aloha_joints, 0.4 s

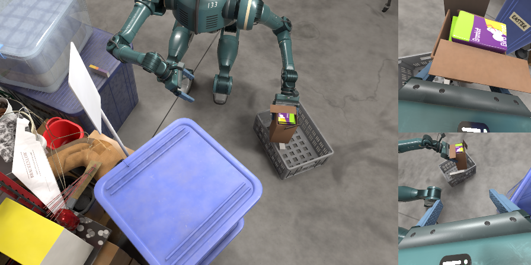R joints 72 18 -54 86 -81 84 -40, 468 49 686, -16 68 -71, 97 23 0, 110. L joints -43 30 32 113 -130 36 -10, 321 493 391, 74 9 -67, 13 -99 0, 98. Torso joints 8. Camera 1244 249 1703, -49 -10 -87, -22 97 1
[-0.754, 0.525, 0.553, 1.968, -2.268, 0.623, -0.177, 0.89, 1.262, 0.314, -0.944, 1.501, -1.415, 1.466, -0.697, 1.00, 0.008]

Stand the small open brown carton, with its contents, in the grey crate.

[-0.718, 0.366, 0.681, 1.870, -2.402, 0.603, -0.081, 0.85, 1.262, 0.315, -0.944, 1.502, -1.416, 1.466, -0.696, 1.00, 0.008]
